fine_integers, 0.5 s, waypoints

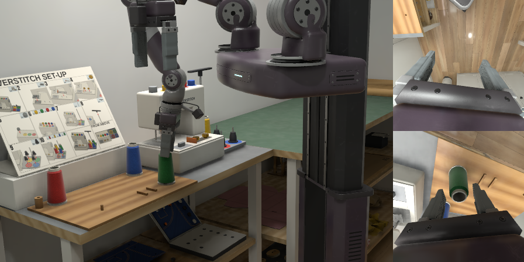R 258 -294 114, 13 -5 -99, 40 92 1, 58. L 374 181 432, 0 0 -100, -40 92 0, 94. Base. Camera 582 1254 537, -26 -94 -23, -96 27 -3
25796,-29389,11406,6087,29380,-320,5832,37444,18110,43231,6359,-30746,-29,9400,0,0,0

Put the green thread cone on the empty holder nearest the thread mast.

25751,-29344,9745,6093,29443,-399,5832,37438,18172,43224,6360,-30749,-36,9400,-9,-35,-1
